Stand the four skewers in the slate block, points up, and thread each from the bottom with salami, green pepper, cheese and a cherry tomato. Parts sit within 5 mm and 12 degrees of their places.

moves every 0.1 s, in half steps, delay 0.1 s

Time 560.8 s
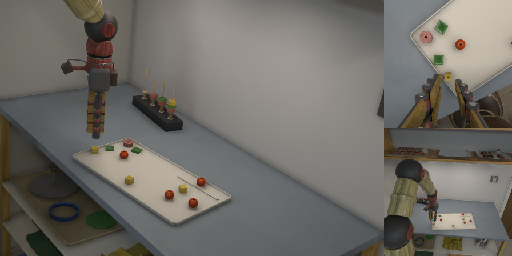C523 R456650585500600500521500402027e395509539

hold
hold
R501498498
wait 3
R498506499500502500500
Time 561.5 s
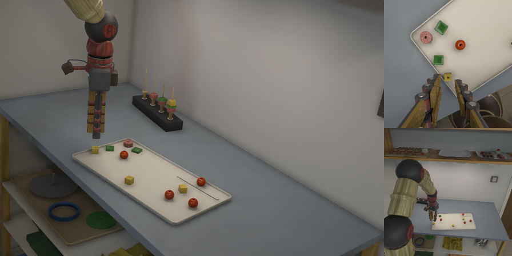C523 R456651585500600500521500402027e395509539

R498518499500504500500
R499532497
R499538497501502498500
R497536497
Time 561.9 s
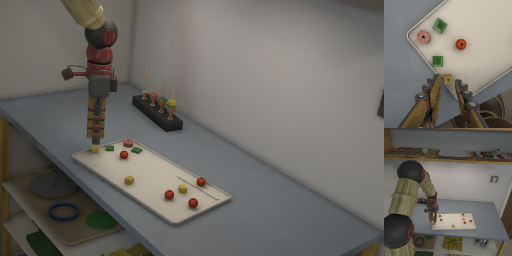C523 R456657585500600500519500402027e398512542

R497524497
R499510497
hold
hold
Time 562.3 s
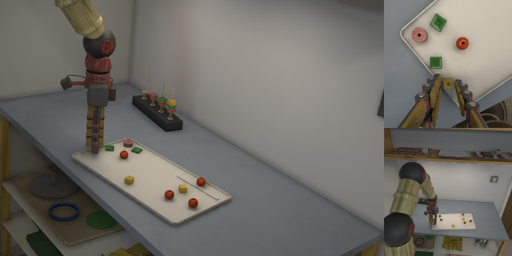C523 R456661585500600500519500402027e399514543

R501496498500500500485
hold
hold
hold
hold
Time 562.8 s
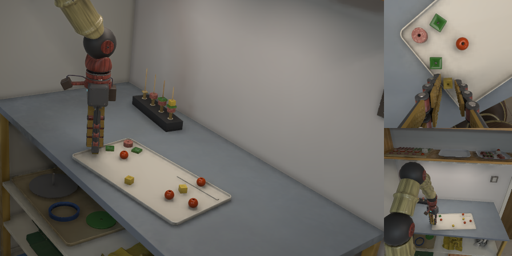C523 R456661585500600500519500402021e399514543

hold
hold
R498496499500500500495
hold
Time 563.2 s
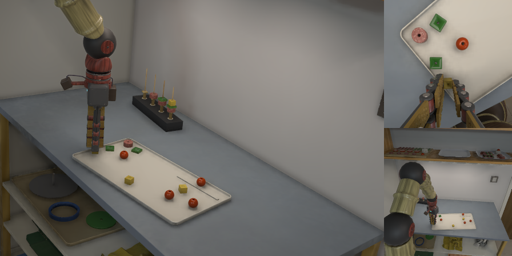C523 R456661585500600500519500402016e399514543

hold
hold
R499488497
R501478498
R502460501
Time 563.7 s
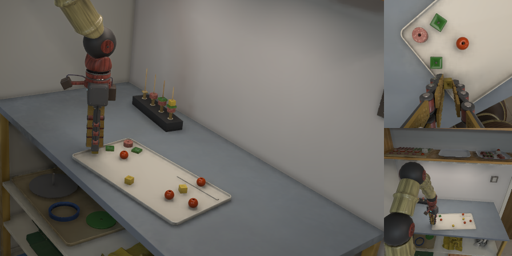C523 R456660585500600500519499402016e398513542

R503446503
R506440511
R512446520
R513460520
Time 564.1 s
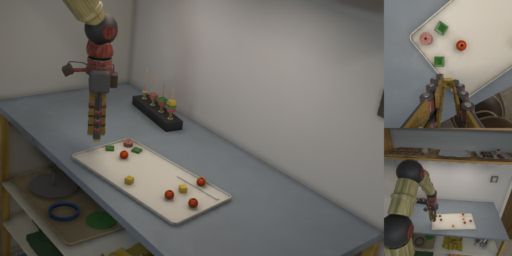C523 R457649587501600500519500402016e395509540

R507478514
R502488505
hold
hold
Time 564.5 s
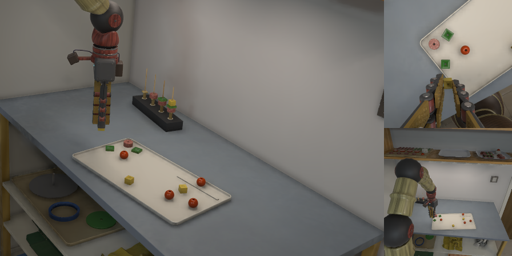C523 R459645590500600499519499402016e394508541

hold
R504496506
R512492518500498500500
R522486537500494500500
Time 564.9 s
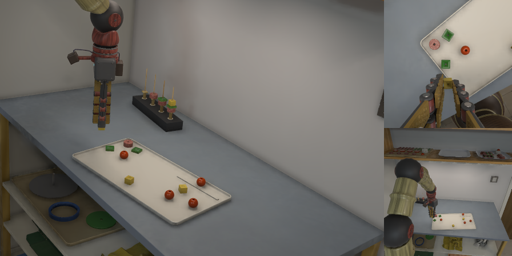C523 R460645591500600500519499402016e395509542

R532484556500492500500
R543478575501492498500
R550474586503490499500
R552472592502488501500
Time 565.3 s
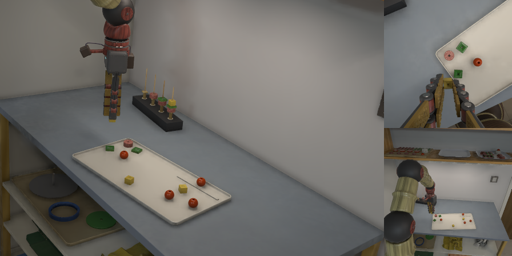C523 R467642604500600499525499403016e401514550

R554470591502488501500
R556470593503486499500
R554468592503484499500
R552466592501484498500
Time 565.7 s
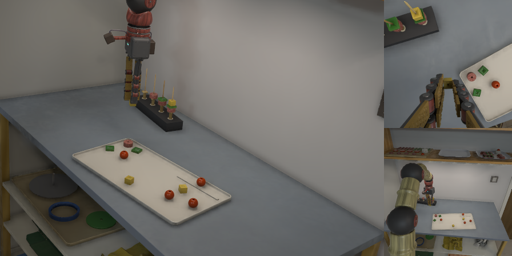C523 R479636625500600499534499406016e410524562

R553464590501482498500
R551460589503478499500
R549454582503476499500
R541452570503482499500
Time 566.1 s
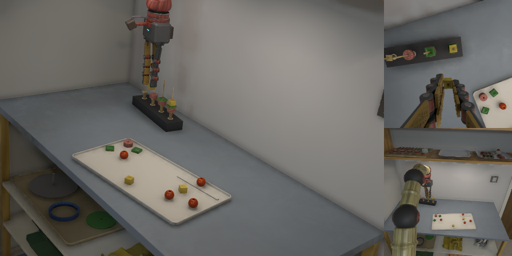C523 R491628644499600499548499412016e418539574

R532456556
R522468537
R512478520
R504488506
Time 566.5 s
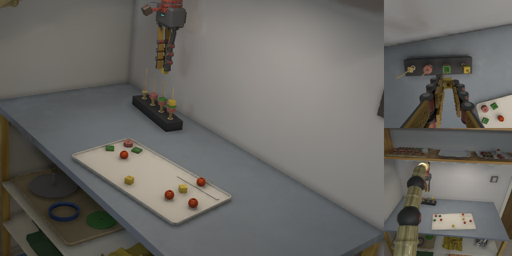C523 R497621656500600500553500415016e423552581

hold
hold
hold
hold
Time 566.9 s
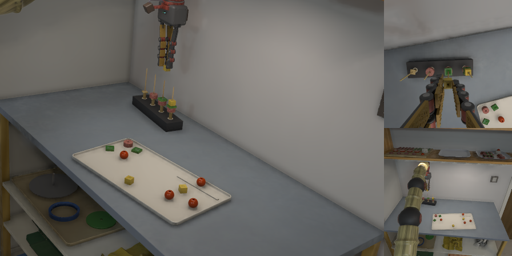C523 R498620656500600500552500415016e423553581

hold
R496496494
R497496492
hold
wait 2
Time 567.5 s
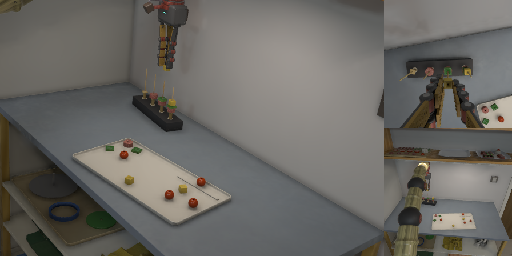C523 R498620656500600500552500415016e423552581

R495506496
R493516495
R491526494
R494528493
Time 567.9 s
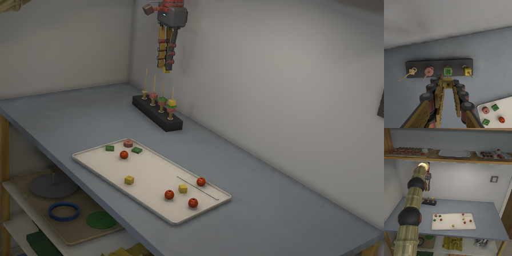C523 R497623656500600500552500415016e423552580

R496524494
R498520495
R499522497
R497530497
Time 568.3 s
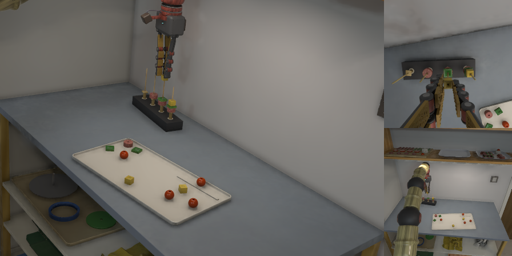C523 R497629656500600500552500415016e423552580

R497548497
R497562497
R498562495
R498550495
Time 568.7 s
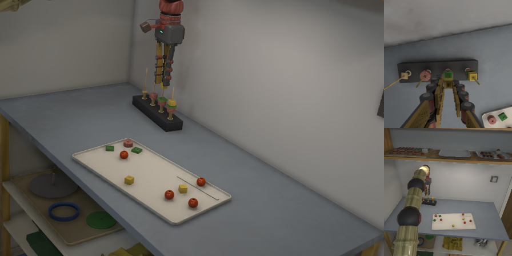C523 R497638656500600500552500415016e423555581

R498536495
R495526496500500500511
hold
R497504497
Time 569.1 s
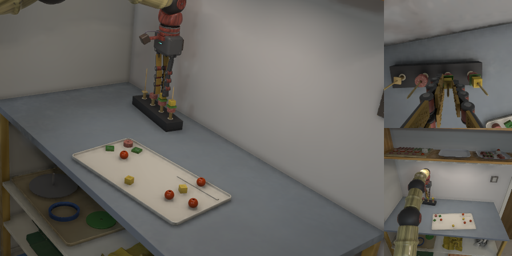C523 R497643656500600500552500415016e424556581

R498500495
R499484497
hold
hold
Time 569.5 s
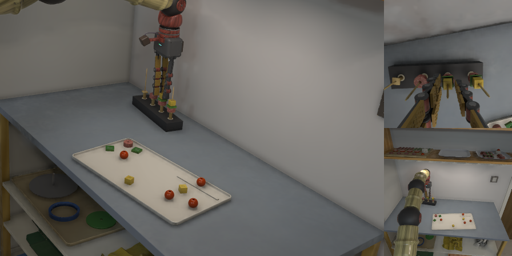C523 R497644656500600500552500415027e423555581

hold
hold
hold
hold
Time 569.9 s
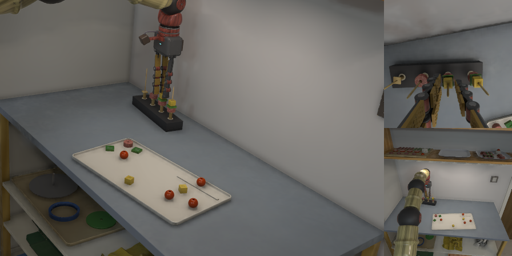C523 R497643656500600500552500415027e423555581

R499494497
R499494497
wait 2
R497486497
R494478493
R478472485
